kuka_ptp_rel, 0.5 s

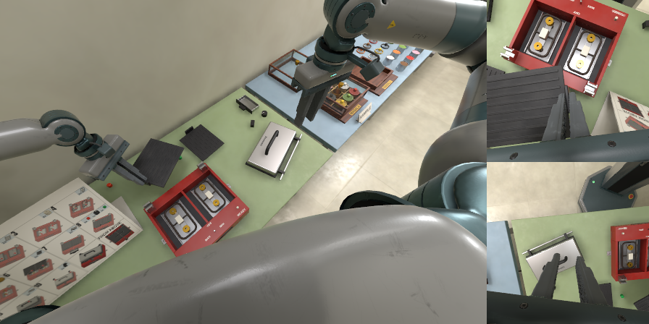R joints 85 64 -73 139 -82 100 64, 407 -299 380, 0 0 -100, -19 98 0, 30. L joints 87 52 -111 115 94 -63 -65, 475 230 187, -17 -22 -96, -83 55 2, 7. Torso joints 933. Base. Camera 118 -21 780, 46 -16 -87, -32 -95 0

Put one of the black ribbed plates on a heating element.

R: PTP_REL {A1 -0.14, A2 0.06, A3 -0.06, A4 0.02, A5 -0.17, A6 -0.09, A7 -0.07}
L: PTP_REL {A1 -13.74, A2 -7.93, A3 8.70, A4 17.37, A5 -29.66, A6 -4.60, A7 58.99}
L: GRIP(0.5)
SET_torso({t1 1.0})
